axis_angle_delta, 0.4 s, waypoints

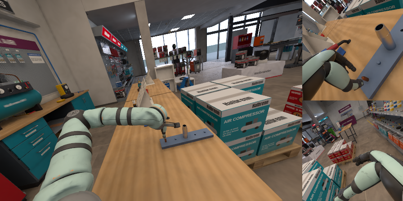R 385 -243 340, 73 58 -36, 57 -81 -14, 81, tips 13 -10 103, 18 89 104, 3 90 105. L 492 373 67, 0 0 -100, -76 -65 0, 13, tips 13 -21 104, 13 -57 105, 5 -37 62. Base. Head 47 12. Camera 202 68 438, 59 72 -37, 71 -68 -19

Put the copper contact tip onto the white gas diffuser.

right position: 0.0 0.0 0.0
left position: -0.1 0.1 -3.6; rotation: -0.78 -0.61 -0.14 0.1; gripper: 1.4; thumb: 0.0 0.0 0.0; index: 0.0 0.0 0.0; middle: 0.0 0.0 -0.1
